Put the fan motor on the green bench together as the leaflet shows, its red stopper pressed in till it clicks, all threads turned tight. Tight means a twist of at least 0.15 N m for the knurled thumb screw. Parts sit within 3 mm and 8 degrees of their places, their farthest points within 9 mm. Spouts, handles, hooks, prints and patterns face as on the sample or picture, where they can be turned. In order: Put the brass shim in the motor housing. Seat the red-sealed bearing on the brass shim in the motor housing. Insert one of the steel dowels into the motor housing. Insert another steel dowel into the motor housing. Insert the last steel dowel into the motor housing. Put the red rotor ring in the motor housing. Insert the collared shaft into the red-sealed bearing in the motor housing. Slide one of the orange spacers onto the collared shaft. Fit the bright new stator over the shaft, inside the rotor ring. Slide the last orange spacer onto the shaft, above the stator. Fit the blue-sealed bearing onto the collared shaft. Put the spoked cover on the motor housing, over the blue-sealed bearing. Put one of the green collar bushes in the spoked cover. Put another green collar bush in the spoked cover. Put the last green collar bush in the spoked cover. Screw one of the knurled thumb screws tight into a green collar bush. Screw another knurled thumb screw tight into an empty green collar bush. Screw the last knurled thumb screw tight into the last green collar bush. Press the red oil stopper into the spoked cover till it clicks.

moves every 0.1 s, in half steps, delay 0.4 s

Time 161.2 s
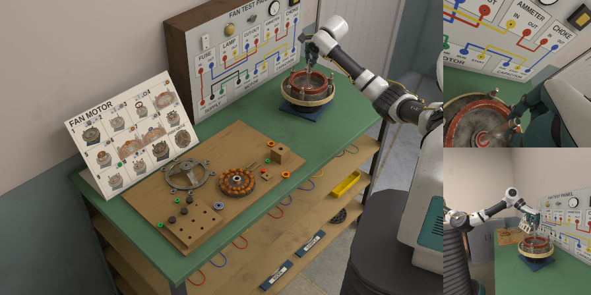C542 R575723613499600506477494597000t515536624i522557626m507545563r490543556l478541551e623707525

Rt508521492
hold
hold
R502492497
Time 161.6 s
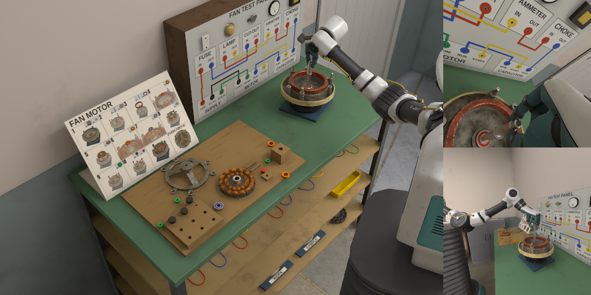C542 R575723613499600505477495597001t513535624i519557626m507545563r490543556l478542551e622707525

hold
hold
hold
Rt503522491
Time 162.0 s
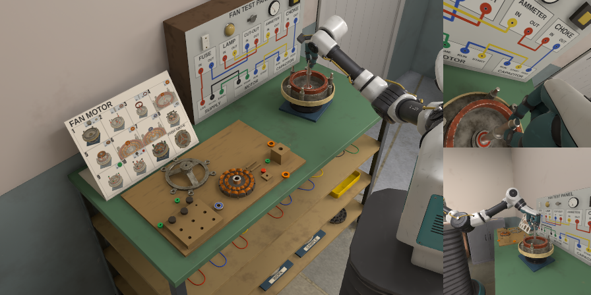C542 R575723613499600505477495597001t517535624i519557626m507545563r490543556l478542551e623707525

R500496496t503518494i501482493
Rt501506498i500494498
Rt500499500i500501500
Rt500497500i499503500
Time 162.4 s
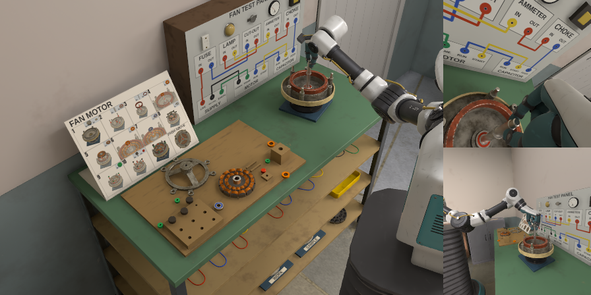C542 R575723613499600505477495597002t518535624i519557626m507545563r490543556l478542551e623707525

R502496497t500495500i500504500
Rt499493500i499507499m500499505r500498504l501498502
Rt498497500i497505499m500500506r500499503l500499503
Rt498499500i497502499m500500506r500498507l500499504
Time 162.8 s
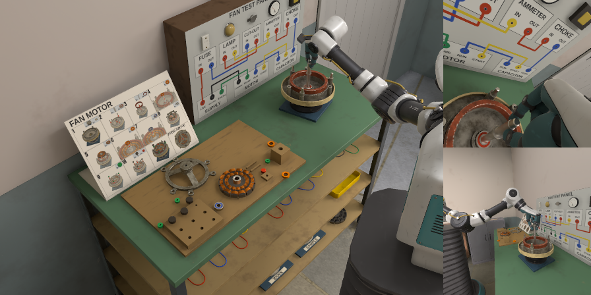C542 R575723613499600506477494597003t518534624i519559626m507545563r490543556l478542551e623708525

Rt498501500m500500506r500500504l500499503
R500490496m500500502r500500504l501498504
R500482496m499500502r500500502
R500468496m499500502r500500502l501499503
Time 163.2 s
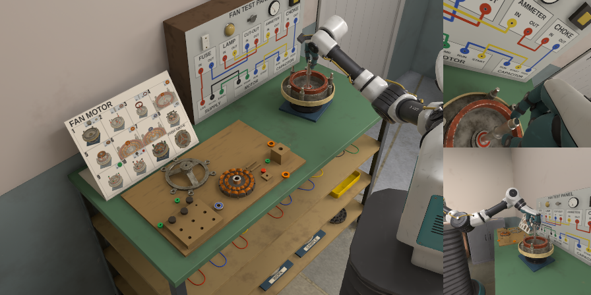C542 R575723613499600505477495597012t517528624i518565626m507544567r490542559l478541553e623707525

R502462497m500500502r500500502
R502466497r500499501
R501474498498500499500t500505500i500496500m500499501r500499501
R501484498496500500500
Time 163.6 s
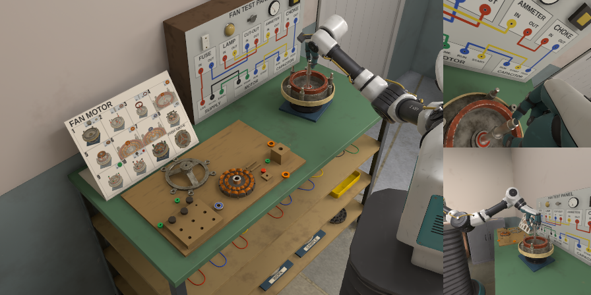C542 R575722613499600505477495597011t515528624i516565625m506544572r490541564l478539557e622707525

R499486497494500499500t500505500i500496500
R498488496493500500500t500505500i500496500
R497488498493500500500t500504500i500496500
Rt499505500i500496500
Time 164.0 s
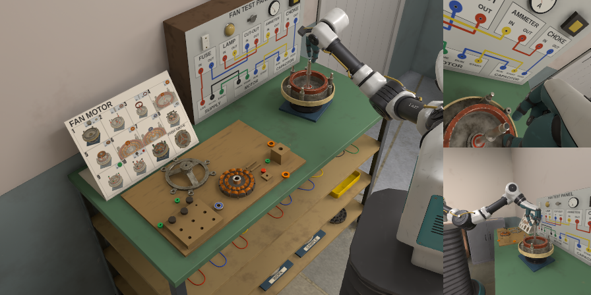C542 R575716613499600505477495597010t515529624i516564625m506544574r490540566l479538559e620705526

Rt500505500i501495500
Rt500505500i501495500
Rt500505500i500495500
Rt500502500i500497500
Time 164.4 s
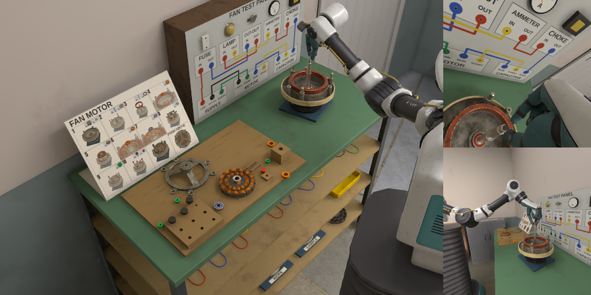C542 R575715613500600501477499597001t515535625i516560625m506543574r490540566l479538559e616702526

Rt501508497i501493497m500500499r500500499l500501500
Rt502516494i503485494m500500497r500500497l500501498
Rt500509497i501493497l501500497
Rt500505499i500496499m500500497r500500497l501500497
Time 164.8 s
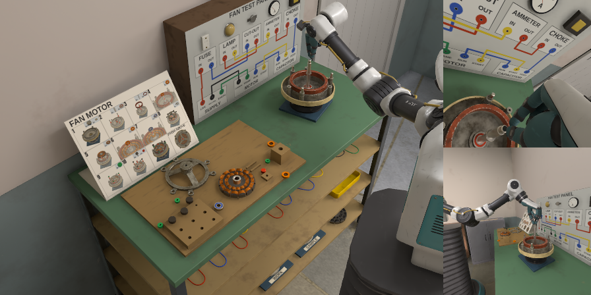C542 R575714614500600499477500597000t515541625i516554626m506543574r490540566l479538559e615701526

R500500496t500504499i500496499m500500497r500500497l500500498
R499508494t501504498i501496499m500500497r500501498l500501498
R497512493501500498500m500501498
R499512494
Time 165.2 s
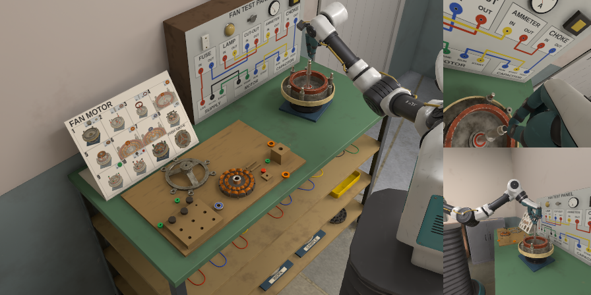C542 R575714614500600500477500597000t515543624i517553625m506543572r490540563l479539557e615701526

R500508496
R504504498t501508497i501493497
R504504498t502516494i503484493r500501499
R506506499t503523490i504478489m500500498r500501498l500501499
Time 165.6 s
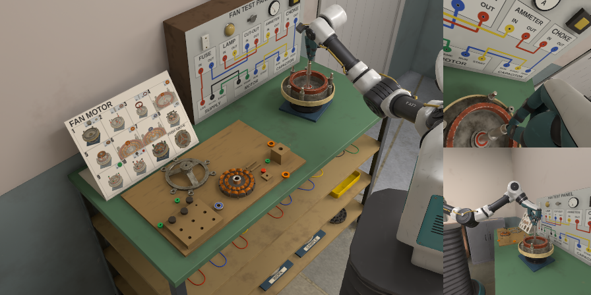C542 R574717613500600500477500597000t515542624i517554626m506544568r490541561l479540555e616702526

R506508499m500500497r500501497l500501498
R505514496t502522491i501478490
R503518495m500500497r499501498l500501498
R500526496m500501498r499501498
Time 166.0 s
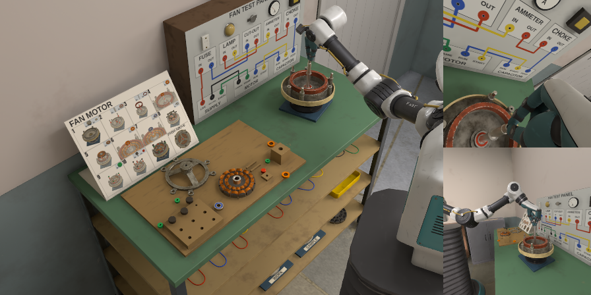C542 R574717613500600500477500597000t515543624i518553625m506544568r490541561l479540555e616703526

R498530496m500501498
R498532496l500500499
R498526496
hold
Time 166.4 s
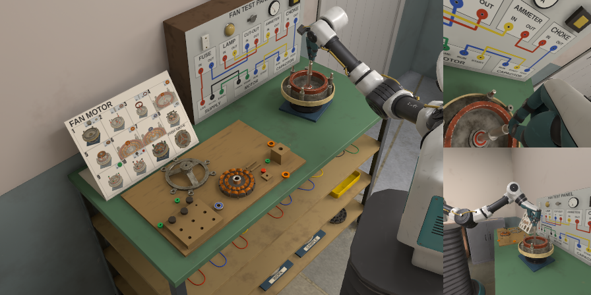C542 R575718613500600501477499597000t513545624i517553626m506544564r490542557l478542552e617703526

hold
hold
R497512493
R497510493
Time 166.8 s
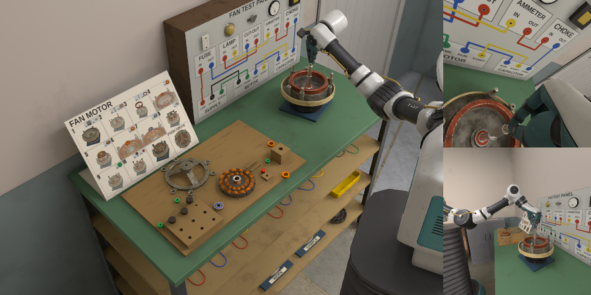C542 R575720614500600501477499597000t513545624i517553626m506545563r490543556l478542551e618705526

R497508493
R496508495
R496512495i504478489
R497518493
R499526494
R500532496
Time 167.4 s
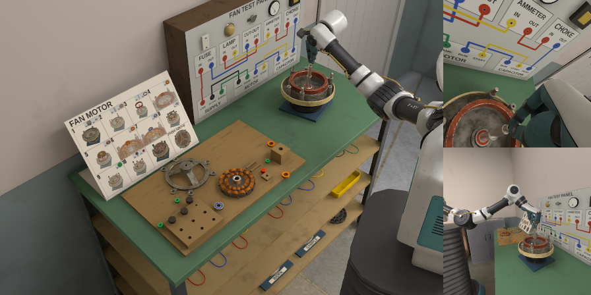C542 R575720613500600501477499597000t513545624i517553626m506545563r490543556l478542551e618705525

R499534497
R498534496
R498534496
R499534494
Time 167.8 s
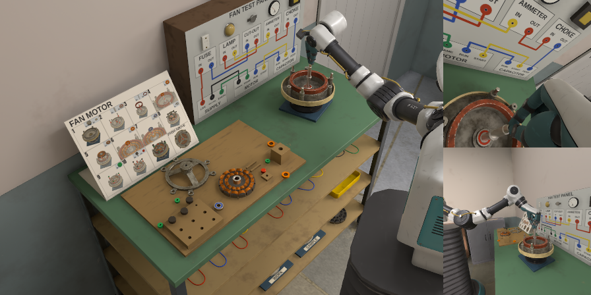C542 R575721613500600501477499597000t512545624i517552625m506545563r490543556l478542551e618705525

R499534494
R499534494
R499534497
R499534497
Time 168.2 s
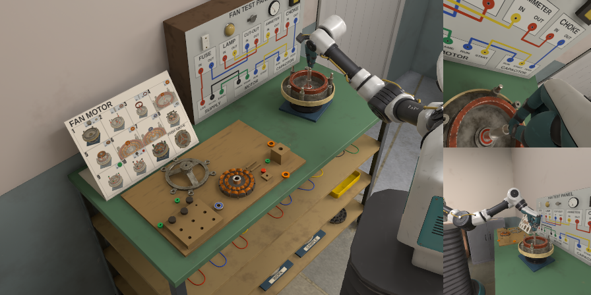C542 R575725613500600501477499597000t512545624i516552625m506545563r490543556l478542551e619707525

R498534496
R499534494
R499534494
R500534496
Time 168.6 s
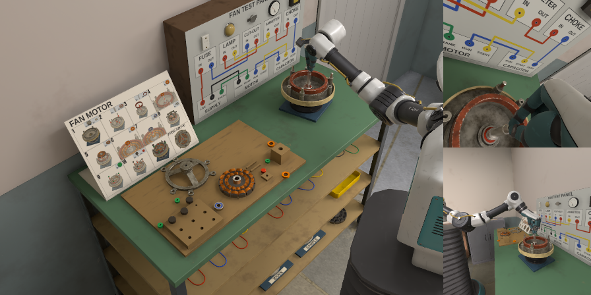C542 R575728613500600501477499597000t512545624i517552625m506545563r490543556l478542551e620708524

R499540494
R499546494
hold
R500546496
